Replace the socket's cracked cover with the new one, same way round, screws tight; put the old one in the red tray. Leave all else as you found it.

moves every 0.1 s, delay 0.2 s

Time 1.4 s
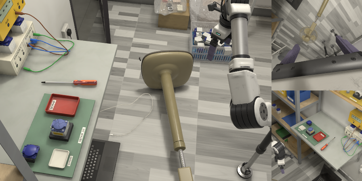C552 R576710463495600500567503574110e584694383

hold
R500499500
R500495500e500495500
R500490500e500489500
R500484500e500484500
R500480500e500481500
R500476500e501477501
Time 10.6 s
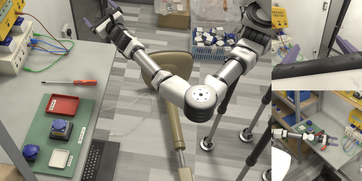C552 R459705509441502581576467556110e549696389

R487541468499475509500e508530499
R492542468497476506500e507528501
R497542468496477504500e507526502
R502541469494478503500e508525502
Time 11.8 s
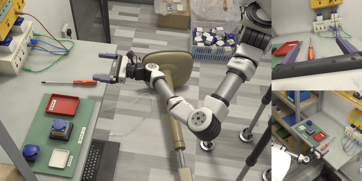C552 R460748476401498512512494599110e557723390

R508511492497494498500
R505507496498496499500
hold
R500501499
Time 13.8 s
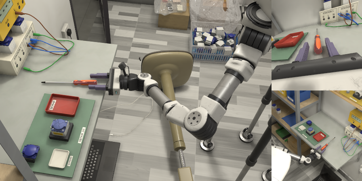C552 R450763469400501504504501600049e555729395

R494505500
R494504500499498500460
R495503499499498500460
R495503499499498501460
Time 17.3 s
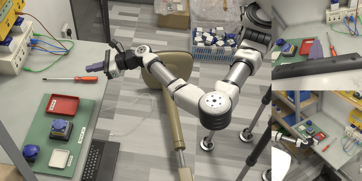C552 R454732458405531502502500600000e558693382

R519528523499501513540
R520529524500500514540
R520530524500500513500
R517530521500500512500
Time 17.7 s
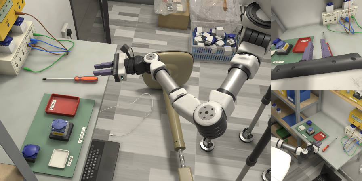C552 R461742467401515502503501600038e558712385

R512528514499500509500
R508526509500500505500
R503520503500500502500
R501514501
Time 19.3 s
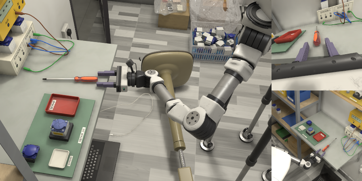C552 R458764474400501502502501600049e555731396

R487501500
R490501500
R495501500
hold
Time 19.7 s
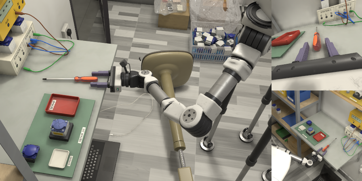C552 R452765474400501502502501600049e552731399

hold
R500500500500500500460
R500500500500500500460
R500500500500500500460
hold
R500500500500500500460
R500500500500500500472
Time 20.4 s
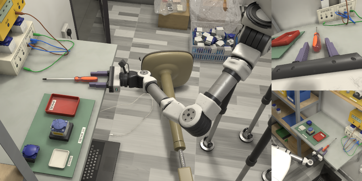C552 R451765474400501502502501600035e552731399

hold
hold
R503500500
R509499500
R513499500
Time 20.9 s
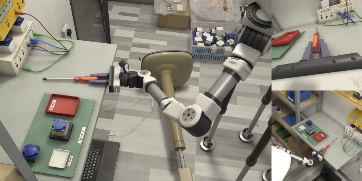C552 R451765474400501502502501600022e552731399

R514500500
R511500500500500500511
hold
R501500500
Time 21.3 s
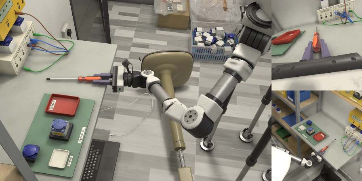C552 R457765474400502502502501600022e554731397

hold
hold
hold
R497500500
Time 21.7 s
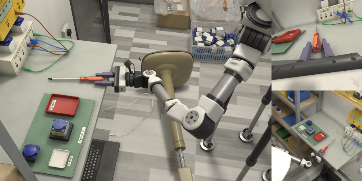C552 R457765474400502502502501600033e554731397

R492500500
R487500500
R486500500
R489500500
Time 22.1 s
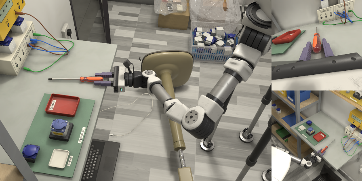C552 R455765474400502502502501600033e553731398

hold
hold
R500500500
R500500500500500500467
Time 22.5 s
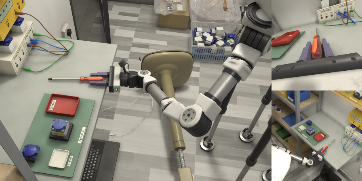C552 R452765474400502502502501600033e552731399

hold
R500500500
hold
hold
hold
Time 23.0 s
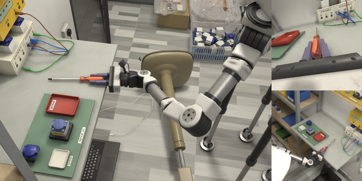C552 R451765474400502502502501600023e552731399

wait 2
R500494500
R500487499
R501474497500500498500e498482491
R502465493500500496500e498473486
R503457487500500491500
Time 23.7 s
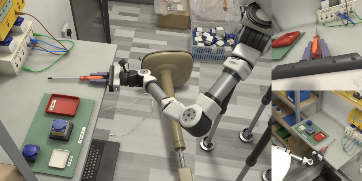C552 R451762474400502502502501600022e551728397

R504455481500499487500
R504453478500500484500
R503454476500500483500
R501455474501499482500
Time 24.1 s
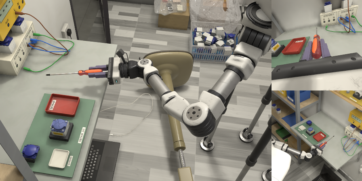C552 R453744468401517501501501600022e553709388

R500457474505497481500
R498459473512493481500
R496461473519489481500
R494463473525484481500
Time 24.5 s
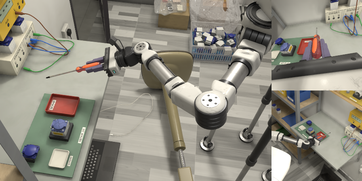C552 R453728458408538500499498600022e556689383

R492466473527480481500
R491470473527477481500
R489473473526476482500
R487476473524474482500
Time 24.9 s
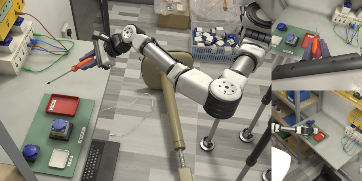C552 R450711445424565498469467589022e559674383

R485479473522472482500
R484483473520470481500
R483487472518469482500
R481491472515468482500e471488531
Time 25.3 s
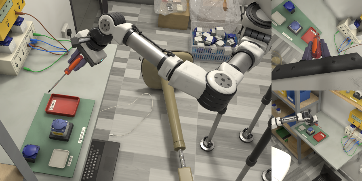C552 R445703435441581497435455561022e554671387

R480494472513468483500e467488537
R481498475510471484500e467491541
R483501477507473486500
R486502481505477488500
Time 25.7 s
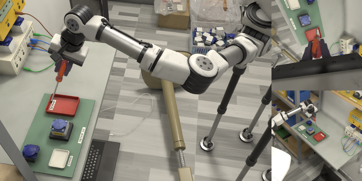C552 R438699424466594497407467514022e542667400

R489503485503482491500
R493503490501489495500
hold
R499500497499499500500
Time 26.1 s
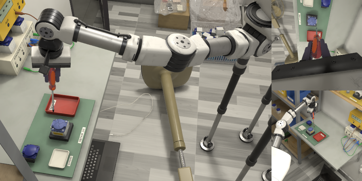C552 R432699416484599498403484480022e529666418

hold
hold
hold
R501502499500500499500
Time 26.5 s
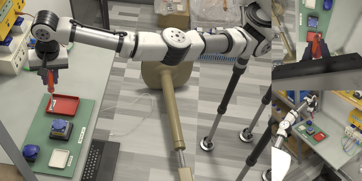C552 R431699415486599497404486476022e527666422

R502505498
R501510497500500498500
R501512497
R500511499
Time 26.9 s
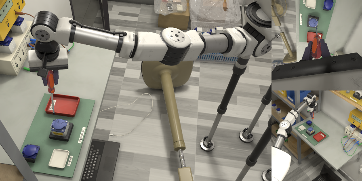C552 R432701415487599497404487476022e527667422

R499508499
R499504500
hold
hold
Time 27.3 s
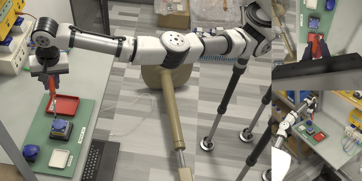C552 R432705414488599497404488476022e526669422

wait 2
R500501501
R500503501
R500505500
R500505499
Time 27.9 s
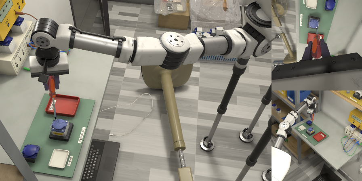C552 R432705414488599497404488476022e526669421

R500506500
R499506500
R500500500
hold
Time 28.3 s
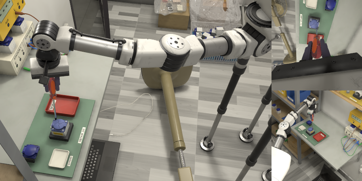C552 R432707414488599497404488476022e527670420

hold
hold
hold
hold
R500501501
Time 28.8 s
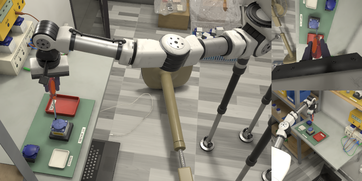C552 R432707414488599497404488476022e527670420

hold
R499503501
R499505500
R499506500
R499508500501497499500
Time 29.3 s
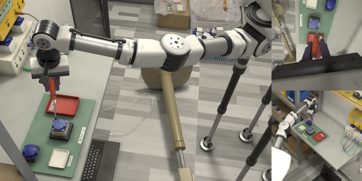C552 R432707415488599496404487476022e527670420

R498508500504479500500
R498508500506460500500
R498508499508449500500
R498508500508446500500
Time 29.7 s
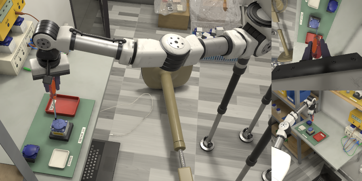C552 R432707414488599496414488451022e526670421

R499508500508446501500e500502496
R499508500508446501500e500501496
R499508499509446501500e500502497
R498508499509446500500e500503500
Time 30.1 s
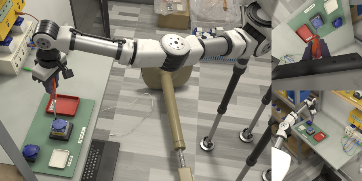C552 R432707414488599496462492408022e526670421

R498508500508446500500e500504500
R498508501508446500500e501503499
R499508500508446501500
R499508500509446501500
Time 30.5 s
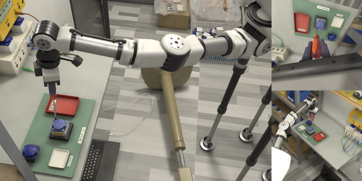C552 R432707414488599496535501406022e527670420

R498508500509446501500
R498508501508446501500
R498507501508446501500e500502499
R498507500508447501500e501500499
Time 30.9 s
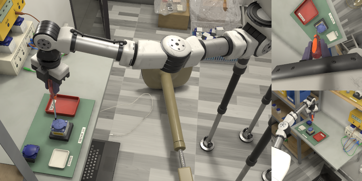C552 R432707414487599496593510465022e527671419

R498507500509446501500
R498508500508446501500
R498508501508446501500
R497507500507450501500
